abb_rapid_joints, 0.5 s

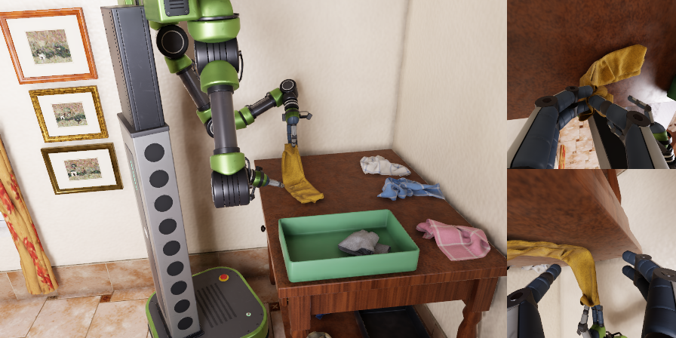R joints -69 -39 117 -67 -77 -16, 319 -63 824, 69 46 -56, -55 84 0, 89, tips 0 -54 145, 12 52 147, -12 53 146. L joints -12 16 99 59 -114 103, 484 13 925, -10 -21 -97, -42 -88 24, 0, tips 0 4 140, 12 -7 144, -12 -7 144. Torso joints 629. Base. Camera -327 -1252 1542, 39 81 -43, 89 -46 -5
T_ROB_R: MoveAbsJ [-69.4,-38.6,116.9,-66.5,-77.4,-16.2], vmax, fine, tool0;
T_ROB_R: g_MoveTo 89.3;
T_ROB_R: Set_thumb [0.0,-53.8,145.4];
T_ROB_R: Set_index [11.5,52.4,146.9];
T_ROB_R: Set_middle [-11.5,52.8,146.4];
T_ROB_L: MoveAbsJ [-12.1,15.5,98.7,59.3,-114.2,103.0], vmax, fine, tool0;
T_ROB_L: g_MoveTo 0.0;
T_ROB_L: Set_thumb [0.0,4.5,140.3];
T_ROB_L: Set_index [11.5,-6.9,144.0];
T_ROB_L: Set_middle [-11.5,-7.2,143.8];
Set_torso [628.8];
Set_base [0.0,0.0,0.0];

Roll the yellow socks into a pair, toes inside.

T_ROB_R: g_MoveTo 89.1;
T_ROB_R: Set_thumb [0.0,-54.0,146.1];
T_ROB_R: Set_index [11.5,52.7,146.9];
T_ROB_R: Set_middle [-11.5,52.6,147.1];
T_ROB_L: MoveAbsJ [-8.7,14.8,92.4,48.3,-113.8,90.9], vmax, fine, tool0;
T_ROB_L: Set_thumb [0.0,-15.1,128.4];
T_ROB_L: Set_index [11.5,11.0,134.6];
T_ROB_L: Set_middle [-11.5,10.7,134.7];
